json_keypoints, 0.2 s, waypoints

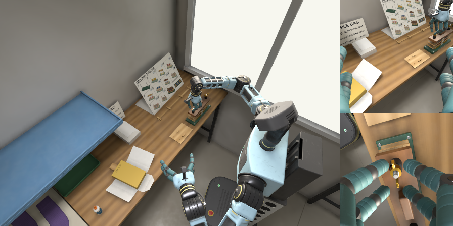R 487 -288 158, 0 0 -100, 89 -46 0, 16, tips 19 -16 131, 19 16 131, -19 16 131, -19 -16 131. L 394 238 403, 58 -75 -32, -79 -61 -1, 112, tips 19 66 131, 19 -66 131, -19 -66 131, -19 66 131. Base. Camera 260 596 1231, 26 -56 -78, -92 -40 -1
{"right": {"points": [486.7, -288.1, 277.6, 470.6, -279.6, 157.6, 502.6, -296.4, 157.6], "thumb": [18.7, -16.3, 131.3], "index": [18.6, 16.1, 131.2], "middle": [-18.6, 16.2, 131.4], "ring": [-18.6, -16.1, 131.1]}, "left": {"points": [324.5, 327.9, 442.4, 341.5, 198.0, 402.7, 446.1, 278.0, 404.3], "thumb": [18.6, 66.1, 131.0], "index": [18.6, -66.1, 131.0], "middle": [-18.6, -66.1, 131.0], "ring": [-18.6, 66.1, 131.0]}, "base": [0.0, 0.0, 0.000]}

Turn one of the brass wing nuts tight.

{"right": {"points": [486.9, -288.2, 272.1, 470.4, -282.5, 152.1, 503.0, -293.9, 152.1], "thumb": [18.7, -13.7, 131.3], "index": [18.6, 13.6, 131.3], "middle": [-18.6, 13.1, 131.4], "ring": [-18.6, -13.6, 131.2]}, "left": {"points": [324.7, 328.0, 442.4, 341.6, 198.2, 402.5, 446.3, 278.1, 404.2]}, "base": [-0.1, 0.0, 0.000]}
